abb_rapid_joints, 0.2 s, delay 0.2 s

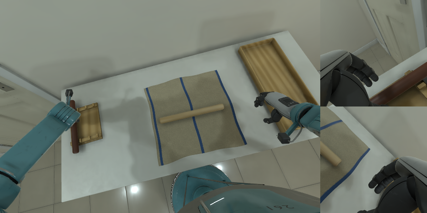R joints 3 34 -20 143 12 -94 39, 352 -217 965, 0 0 -100, 100 0 0, 46, tips 15 17 124, 21 77 126, 4 77 125. L joints 89 60 -116 84 50 -72 138, 508 522 938, 25 0 -97, 3 -100 0, 48, tips 15 -16 124, 21 -78 126, 4 -78 125. Torso joints 388. Base. Camera 240 126 1542, 37 2 -93, -22 -97 -10
T_ROB_R: MoveAbsJ [2.8,34.3,-20.2,143.1,11.8,-94.4,38.6], vmax, fine, tool0;
T_ROB_R: g_MoveTo 45.5;
T_ROB_R: Set_thumb [15.4,16.6,124.3];
T_ROB_R: Set_index [21.1,77.1,125.5];
T_ROB_R: Set_middle [4.2,77.2,125.3];
T_ROB_L: MoveAbsJ [89.4,60.1,-115.6,84.1,49.7,-72.0,138.1], vmax, fine, tool0;
T_ROB_L: g_MoveTo 47.6;
T_ROB_L: Set_thumb [14.7,-15.7,124.2];
T_ROB_L: Set_index [20.9,-78.3,125.7];
T_ROB_L: Set_middle [3.6,-78.4,125.1];
Set_torso [387.6];
Set_base [0.0,0.0,0.0];

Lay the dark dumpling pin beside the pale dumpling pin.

T_ROB_R: g_MoveTo 45.8;
T_ROB_R: Set_thumb [15.5,16.4,124.3];
T_ROB_R: Set_index [21.0,77.7,125.7];
T_ROB_R: Set_middle [4.2,77.1,125.4];
T_ROB_L: MoveAbsJ [89.0,59.8,-115.0,81.5,50.3,-72.0,137.9], vmax, fine, tool0;
T_ROB_L: g_MoveTo 47.8;
T_ROB_L: Set_thumb [14.8,-15.4,124.3];
T_ROB_L: Set_index [20.9,-78.3,125.6];
T_ROB_L: Set_middle [3.7,-78.5,125.0];
Set_base [-0.1,0.1,0.0];
